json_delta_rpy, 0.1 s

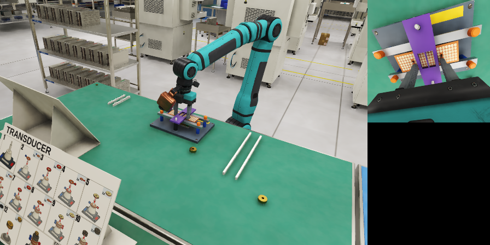R 383 -297 873, 0 -1 -100, 35 94 -1, 57. Camera 1453 -149 1460, -86 -11 -50, -16 99 6

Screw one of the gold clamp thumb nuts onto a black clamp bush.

{"arm": {"position": {"x": -0.4, "y": -0.3, "z": 2.2}, "grip": 0.59}}
